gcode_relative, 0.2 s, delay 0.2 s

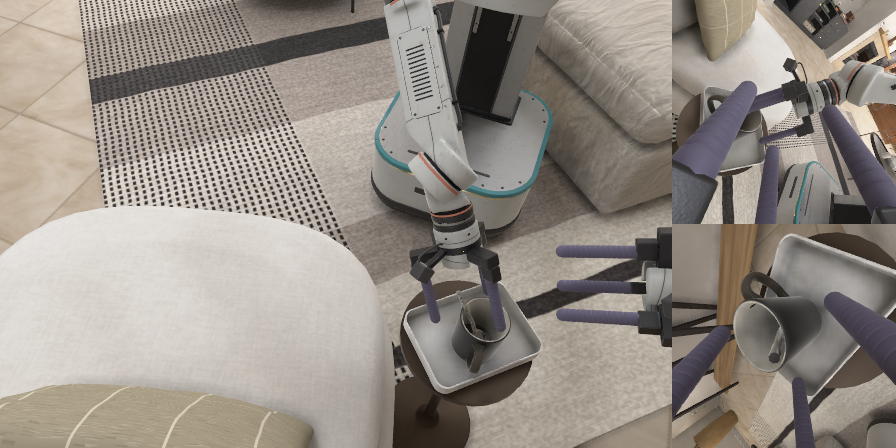R 811 177 600, 36 47 -80, 45 -84 -29, 111. L 807 272 745, 16 -93 -33, -44 -37 81, 80. Camera 1252 132 1351, -54 -25 -80, -42 91 0

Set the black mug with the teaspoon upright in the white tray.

T1 G91 G1 X-11.2 Y-12.8 Z39.2
T2 G91 G1 X-0.1 Y0.1 Z0.0
